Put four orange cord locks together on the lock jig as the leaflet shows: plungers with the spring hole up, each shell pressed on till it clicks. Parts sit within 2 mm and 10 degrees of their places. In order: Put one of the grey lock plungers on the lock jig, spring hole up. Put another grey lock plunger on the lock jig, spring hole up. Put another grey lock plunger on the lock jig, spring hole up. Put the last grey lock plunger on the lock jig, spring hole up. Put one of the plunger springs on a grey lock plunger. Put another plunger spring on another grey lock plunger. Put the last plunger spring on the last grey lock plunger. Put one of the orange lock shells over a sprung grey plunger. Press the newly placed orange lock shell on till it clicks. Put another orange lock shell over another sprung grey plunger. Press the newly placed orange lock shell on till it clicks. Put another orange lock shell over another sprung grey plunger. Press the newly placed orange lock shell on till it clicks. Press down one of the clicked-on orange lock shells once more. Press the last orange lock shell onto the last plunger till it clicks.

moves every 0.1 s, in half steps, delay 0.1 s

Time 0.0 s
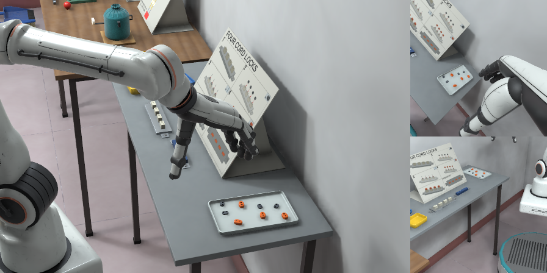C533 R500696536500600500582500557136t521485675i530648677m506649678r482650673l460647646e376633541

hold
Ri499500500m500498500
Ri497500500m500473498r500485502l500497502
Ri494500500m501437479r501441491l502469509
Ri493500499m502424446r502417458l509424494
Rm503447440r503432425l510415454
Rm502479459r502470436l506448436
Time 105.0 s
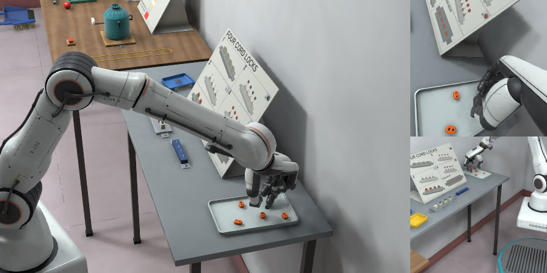C533 R536758579501600500550500587014t524548655i526585657m506581679r486557594l470555584e428656550

R473502496m500501499
R475502496m500501499
R477502495m500500499
R480500496m500501500
R480498496m500501502
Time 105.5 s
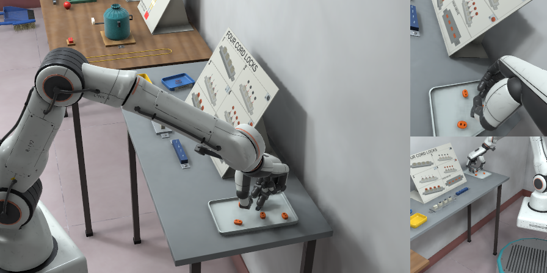C533 R530759578500600500550500587014t524548655i525586657m505580677r486557594l470555584e424653550

R484498497
hold
Rm501501502
R498494501m502501502
R498488501
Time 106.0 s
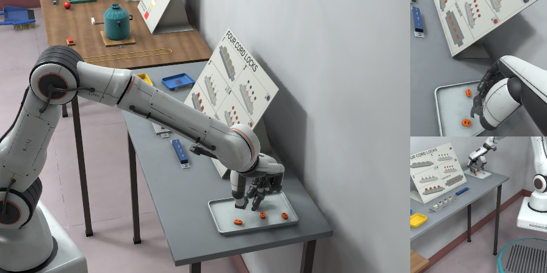C533 R528758577500600500550500587014t524548655i525585657m506581679r486557594l470555584e422653550

R500484500m502501500
R499482498m500499498
hold
hold
R498498501
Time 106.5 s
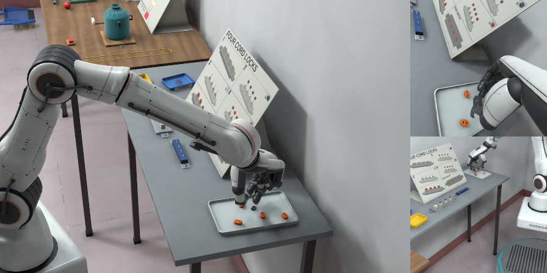C533 R528755577500600500550500587014t524548655i525585657m505581678r486557594l470555584e421652550

hold
Rt499501501i500499500m502481475
Rt499500501i499500500m503480437
R502498499t499499501m503490438
R510500499t501500500i500501500m501500465
R520502497t500501500
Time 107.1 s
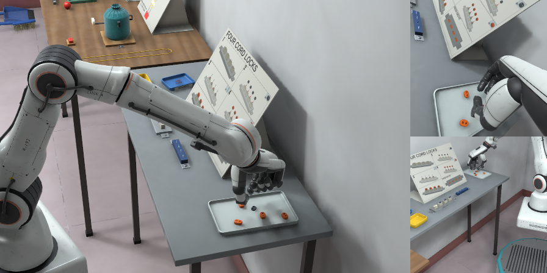C533 R529755577500600500550500587005t523548656i525585657m509563612r486557594l470555584e422653550

R532508496t500500501m500499497
R536514494t501500499m500499497
R521518495m500500497
R506514498t501500498m500500497
R498506501
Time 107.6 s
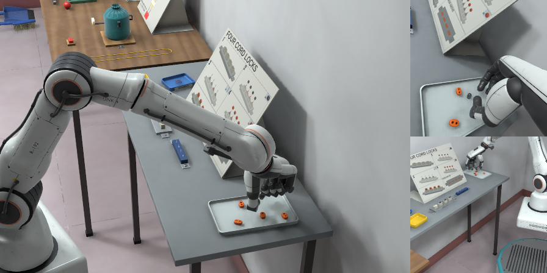C533 R536759576499600500550500587004t525548655i525585657m509561607r486557594l470555584e429656550

Rm500501498
hold
hold
R494502500
R491506503
R485514505
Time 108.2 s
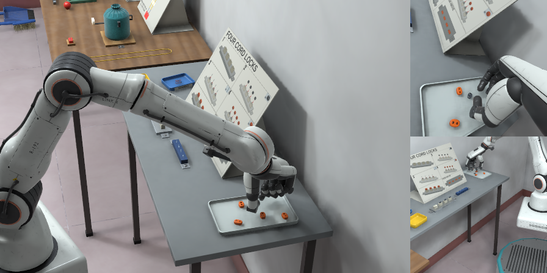C533 R535760577500600500550500587004t525548655i525586657m509562605r486557594l470555584e428656550

R485520505
R491518503
R494514502
R497508499
R497506499
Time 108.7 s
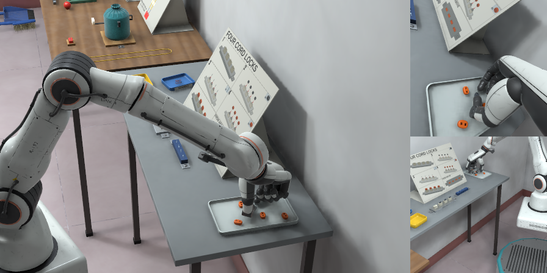C533 R533765578500600500550500587004t525548655i525586657m509562605r486557594l470555584e428656550

hold
hold
R498502501t500503500i500498500
Rt500505500i500495500
hold
Rt500504500i501496501
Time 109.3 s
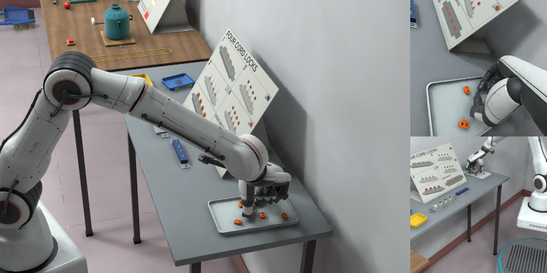C533 R533765578500600500550500587000t525551655i526583656m509562605r486557594l470555584e429656550

Rt500500499i500499500m500500499r500500499l500500499
Rt500501498i500499499m500500496r500500496l500501497
Rm500499495l501500496
Rt500503499i500498499m500500495r500500496l501501496
R497500499i500498500m500500496r500501497l500501497
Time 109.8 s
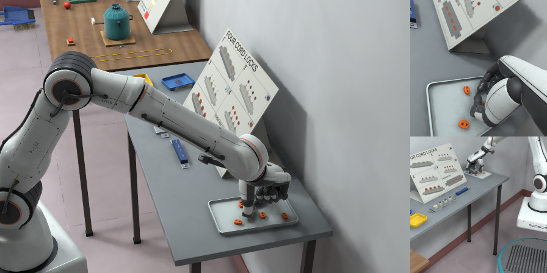C533 R533765578500600500550500587000t524551654i526582656m509561601r486557590l470556581e429656550

R497494499
R497488499m500500498r499501498
R498476501
R498462501
R492438507
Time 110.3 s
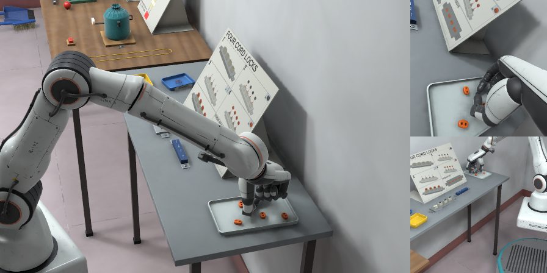C533 R533762578500600500550500587000t524551654i526582657m509562597r486558587l469557579e427655550

R479418518500504500500
R450424546500508500500
R422446570500512500500
R408468584500514500500
R403480587500516500500
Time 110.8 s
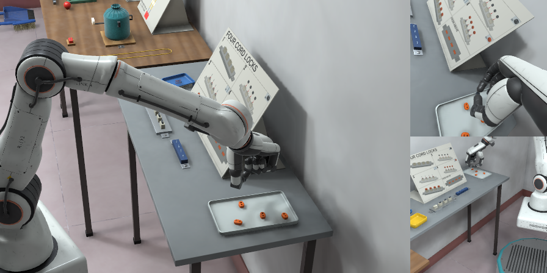C533 R521746589500600500556500583000t524551654i526582657m509562597r486558587l469557579e406647553

R403488587501516502500
R403488589501518502500
R410486583500518500500
R411486580500518500500
R419488573501518502500
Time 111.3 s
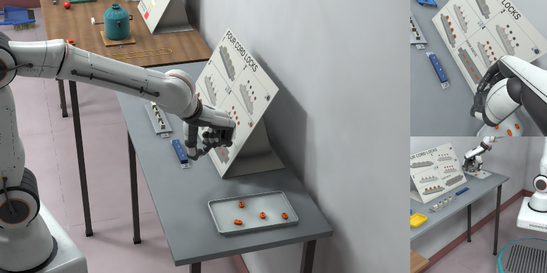C533 R495742613501600499569500572000t524551654i526582657m509562597r486558587l469557579e382645550

R425490572501516502500
R431492572503516501500
R439494577503516501500
R449498580501516502500
R458502590501518502500
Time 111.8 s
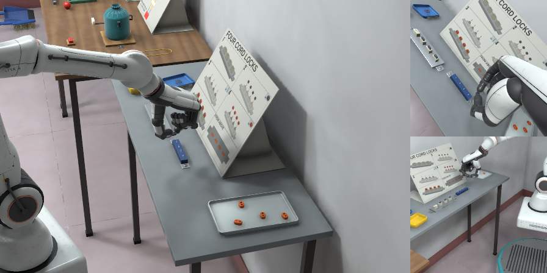C533 R477740633501600500580499560000t524551654i526582657m509562597r486558587l469557579e379646545

R467506602503518501500
R472510613503518501500
R477514621501520502500
R480514623502520499500
R479512625502518499500
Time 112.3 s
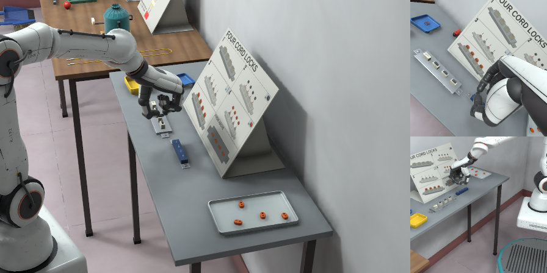C533 R468743663500600499590501545000t524551654i526582657m509562597r486558587l469557579e392646563

R478512623502516499500
R480516623502516499500
R481526614502514499500
R484542592502512499500
R490550558504508499500
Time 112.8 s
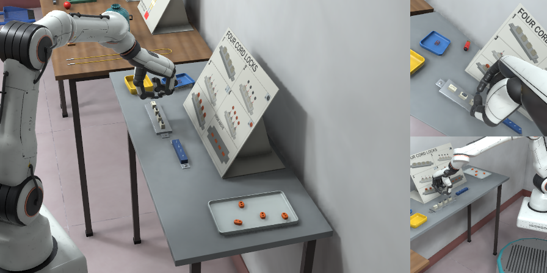C533 R463748696500600498595500530000t524551654i526582657m509562597r486558587l469557579e400655591

R496542525504504499500
R499526503
hold
R501500496502502499500
hold
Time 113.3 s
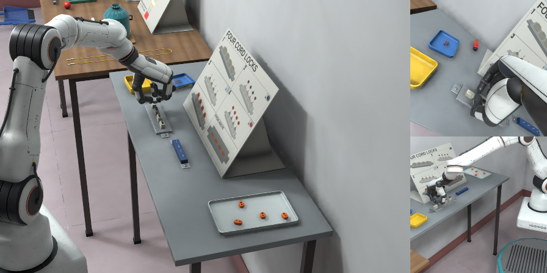C533 R462757702500600500596500527000t524551654i526582657m509562597r486558587l469557579e400658596

hold
R501496496
hold
R501500496
R501506496501498502500
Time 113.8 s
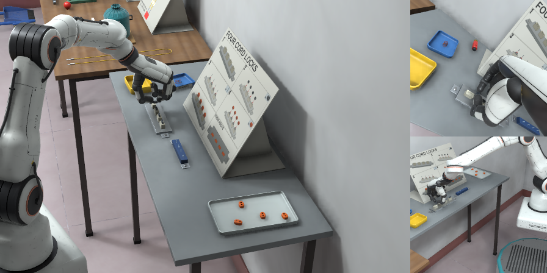C533 R462757702501600500597500526000t524551654i526582657m509562597r486558587l469557579e400658595

R499508496
R499508496
R499506498
R501506497
R501504497
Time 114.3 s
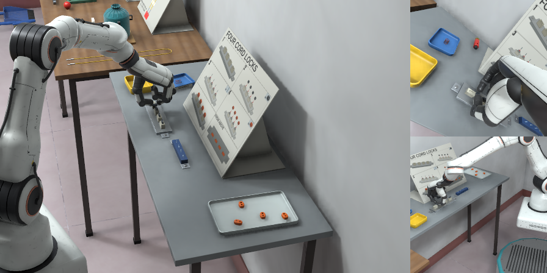C533 R462759701500600500596500527000t524551654i526582657m509562597r486558587l469557579e401658596

R499504496
R499504498
R499506498
R499508498
R497508499
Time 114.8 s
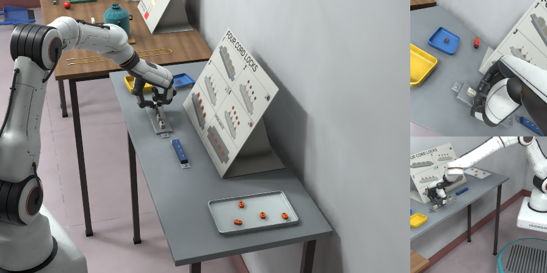C533 R462761701500600500596500527000t524551654i526582657m509562597r486558587l469557579e401659596

R498504501
R500502500
R500500500
R498500501
R498502501
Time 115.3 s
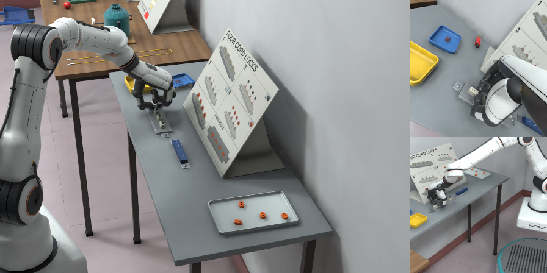C533 R462762702500600500596500527000t524551654i526582657m509562597r486558587l469557579e401659597

R500502500
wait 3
R501500497
R501500496
R500498494
R502494493
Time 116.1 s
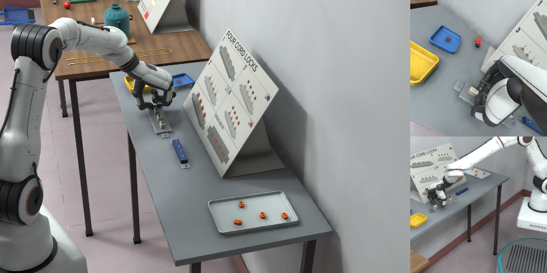C533 R462762701500600500596500527000t524551654i526582657m509562597r486558587l469557579e401659597

R502488493
R501482496
R499478498
R499478498500496500500
R499480498500490500500
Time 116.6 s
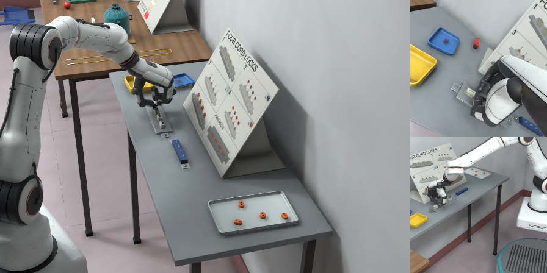C533 R462758701500600500596500528000t524551654i526582657m509562597r486558587l469557579e401658595

R500484500500470500500
R499488503500450500500
R499492503503444501500
R499496503503446501500
R499496503503450501500
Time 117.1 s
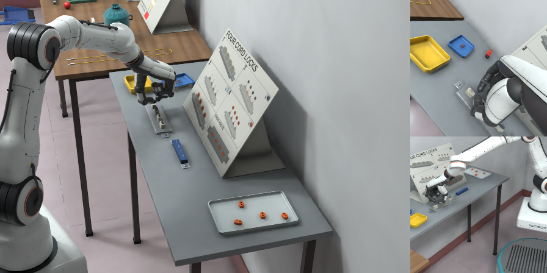C533 R462756702500600499577501564000t524551654i526582657m509562597r486558587l469557579e402655589

R499496503503454501500
R499496503503456501500
R499496503503458503500
R501498502503460503500
R501498502503460501500
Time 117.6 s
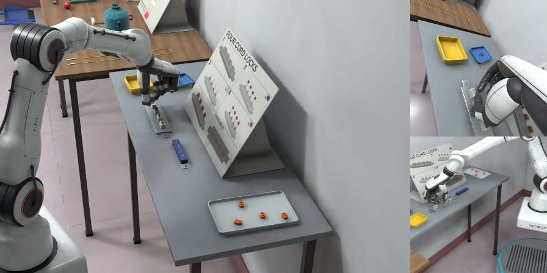C533 R462756703500600499545501589000t524551654i526582657m509562597r486558587l469557579e405655587

R499498503503458501500
R499498503501458504500
R501498502501458504500
R499498503503454503500
R497498505503448503500
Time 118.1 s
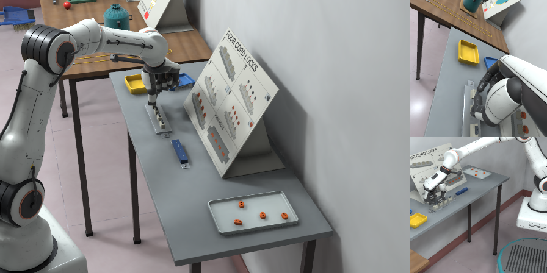C533 R462757704501600499506501600000t524551654i526582657m509562597r486558587l469557579e411658590

R499498504501446502500
R499498503501458502500
R499498503501474504500
R500496500501488504500
R499498498
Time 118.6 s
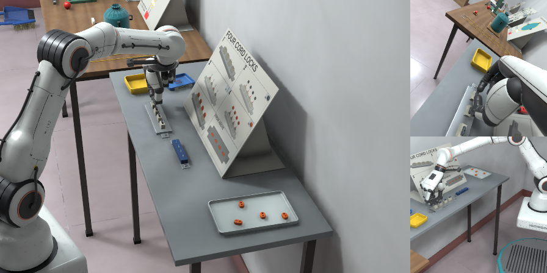C533 R461756706500600500473500596000t524551654i526582657m509562597r486558587l469557579e417663595

hold
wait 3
R501498496
hold
hold
hold
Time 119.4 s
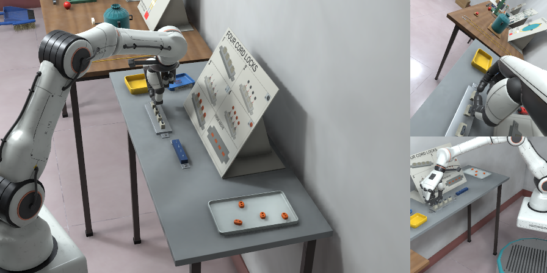C533 R461757705499600500473500596000t524551654i526582657m509562597r486558587l469557579e417663595

R499500498503504495500
R498502501506510485500
R496502501506510485500
R497502499
R501504497
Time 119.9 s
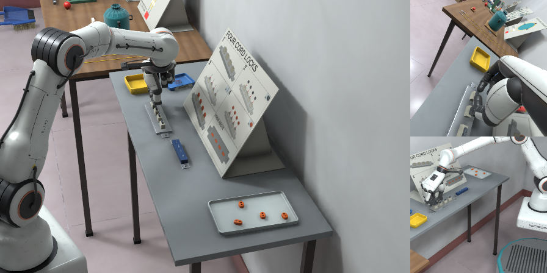C533 R462757706507600502479499598000t524551654i526582657m509562597r486558587l469557579e414660592

R501502497502500499500
hold
R499498498
R499500498
hold
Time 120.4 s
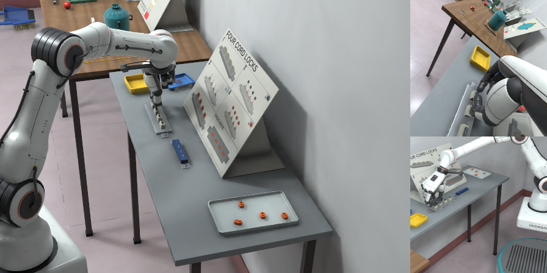C533 R462758706507600503479499598000t524551654i526582657m509562597r486558587l469557579e414660592

R499500498
R499500498
hold
R499500498
hold
